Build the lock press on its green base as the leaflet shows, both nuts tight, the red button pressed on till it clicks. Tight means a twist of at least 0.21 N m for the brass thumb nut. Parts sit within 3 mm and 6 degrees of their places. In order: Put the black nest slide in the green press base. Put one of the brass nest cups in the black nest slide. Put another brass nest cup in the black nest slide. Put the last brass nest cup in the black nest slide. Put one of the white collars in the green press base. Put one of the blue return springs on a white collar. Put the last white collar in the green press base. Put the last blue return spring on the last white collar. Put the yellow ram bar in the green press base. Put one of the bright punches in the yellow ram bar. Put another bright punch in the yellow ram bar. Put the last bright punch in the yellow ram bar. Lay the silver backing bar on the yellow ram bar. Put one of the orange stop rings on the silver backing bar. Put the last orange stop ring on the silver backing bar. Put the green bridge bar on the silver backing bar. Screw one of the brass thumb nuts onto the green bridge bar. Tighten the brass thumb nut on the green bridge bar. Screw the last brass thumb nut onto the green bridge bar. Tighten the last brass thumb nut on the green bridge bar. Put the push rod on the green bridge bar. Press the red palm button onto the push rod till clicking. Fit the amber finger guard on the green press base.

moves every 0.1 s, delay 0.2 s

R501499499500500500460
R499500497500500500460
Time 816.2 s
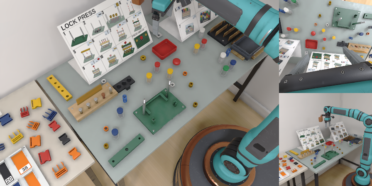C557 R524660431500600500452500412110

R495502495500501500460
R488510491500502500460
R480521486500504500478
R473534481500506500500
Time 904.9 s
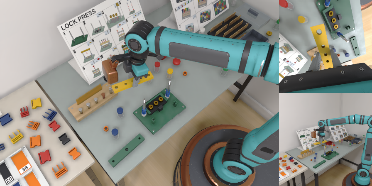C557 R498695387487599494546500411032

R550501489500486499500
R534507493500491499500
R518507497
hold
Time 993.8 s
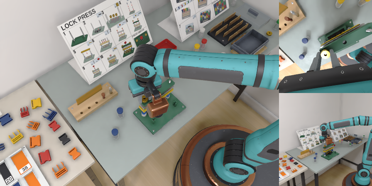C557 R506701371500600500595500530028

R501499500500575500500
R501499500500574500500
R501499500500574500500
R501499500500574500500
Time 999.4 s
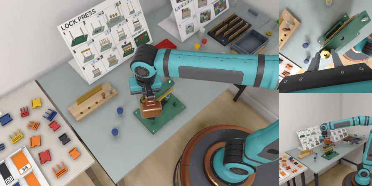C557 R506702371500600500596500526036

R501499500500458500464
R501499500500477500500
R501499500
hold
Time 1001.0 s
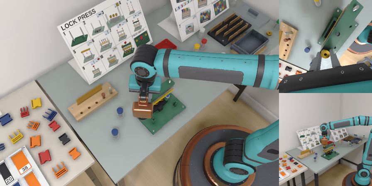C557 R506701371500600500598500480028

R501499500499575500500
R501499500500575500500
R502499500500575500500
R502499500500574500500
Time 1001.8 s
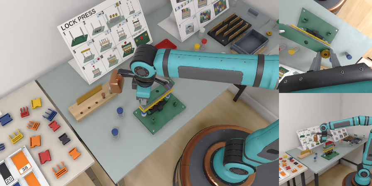C557 R506702371500600500476500403028

R501499500500575500500
R501499500500574500500
R501499499500574500500
R501499499500574500500
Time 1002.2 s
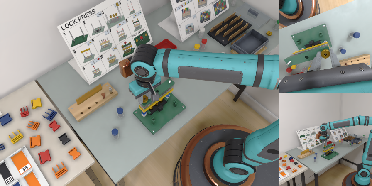C557 R506702371500600500413500450028

R501499499500574500500
R501499499500574500500
R501499500500575500500
R501499500500575500500
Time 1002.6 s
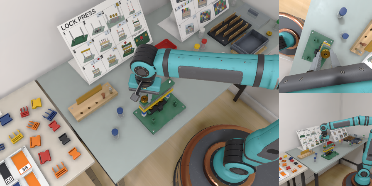C557 R506702371500600500404500528028

R501499500500575500500
R501499500500574500500
R501499500500566500500
R501499500500550500500
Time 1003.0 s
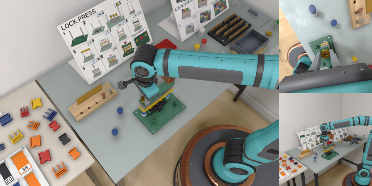C557 R506702371500600500446500584028

R501499500500531500510
R501499500500516500508
hold
hold
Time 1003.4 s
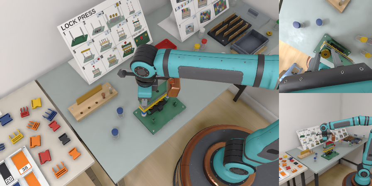C557 R506702371500600500506500600038

R501499499500490500500
R501499499500468500500
R501499499500447500500
R501499500500433500500
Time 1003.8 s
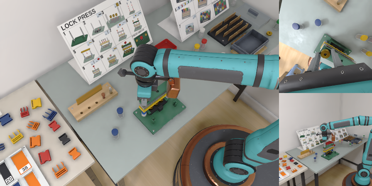C557 R506702371500600500505500600036

R501499500500428500500
R501499500500426501500
R501499500500425501500
R501499500500425501500
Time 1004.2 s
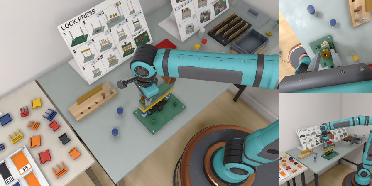C557 R506702371500600500441501580036

R501499500501426500500
R501499499501426500500
R501499499501426500500
R501499499500425500500
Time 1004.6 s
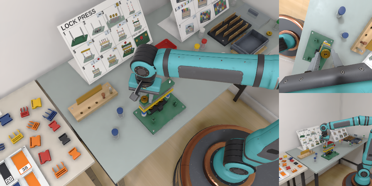C557 R506702371500600500402500522036

R501499500500425500500
R501499500500426500500
R501499500500426501500
R501499500499426501500
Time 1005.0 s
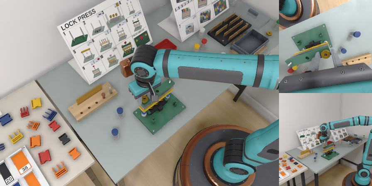C557 R506702371501600500423501437036

R501499500499426500500
R501499500500426500500
R500499500500426500500
R501499500500425500500
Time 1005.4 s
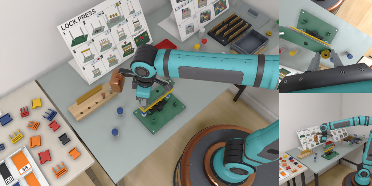C557 R507702371500600500492500400036

R501498500500425500500
R501499500500425500500
R501499500500426500500
R501499500500426500500
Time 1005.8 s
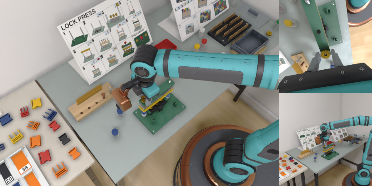C557 R506702371500600500567500426036

R501499500500426500500
R501499499500426500500
R501499499500426499500
R500499499500426499500
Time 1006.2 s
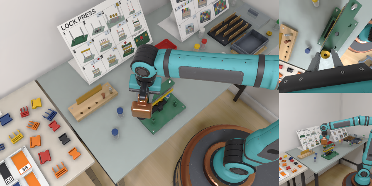C557 R506702371500600500599500487036

R500499500500426499500
R500499500500439500500
R501499500500457500464
R501499500500477500500
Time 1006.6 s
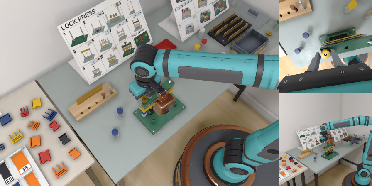C557 R506702371500600500578500562036

hold
hold
R501499500500499500500
hold
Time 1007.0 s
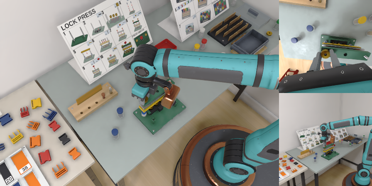C557 R506702371500600500549500587028

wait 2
R501499500500522500500
R501499500500545500500
R501499500500564500500
R501499500500572500500
